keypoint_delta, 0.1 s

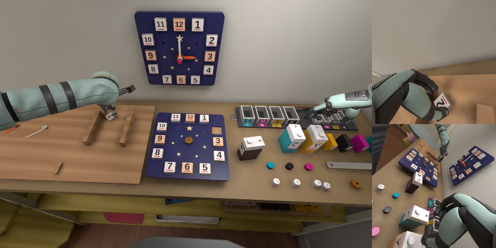R 383 390 305, 1 100 -1, -89 1 45, 13, tips 14 22 91, 15 57 91, 5 37 62. L -291 500 449, 0 100 0, 74 0 -67, 38, tips 13 -14 104, 18 -64 105, 3 -65 105. Base. Head 3 44. Camera 541, -1 79 61, 100 1 0

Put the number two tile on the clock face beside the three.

R500500500504500498496500502t500500500i500500500m500500500 L500516500502499497496499503t500500500i500500500m500500500 B500500500 E500500
